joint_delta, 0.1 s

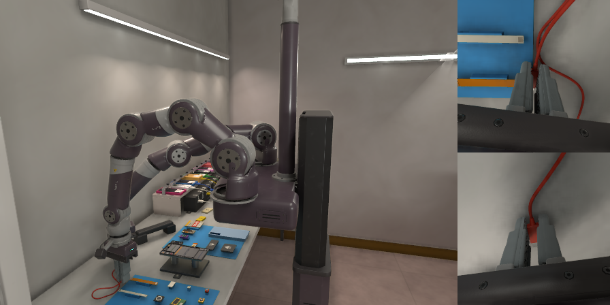R joints -29 89 7 36 0 47 73, 533 67 812, 0 0 -100, 70 72 0, 15. L joints 2 49 41 77 0 12 -102, 431 205 832, 0 0 -100, 98 -17 0, 10. Torso joints 822. Base. Camera -144 919 1408, 28 -94 -20, -96 -29 -1

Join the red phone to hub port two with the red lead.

R500504499498499501501485 L500500500500500500500491 B500500500
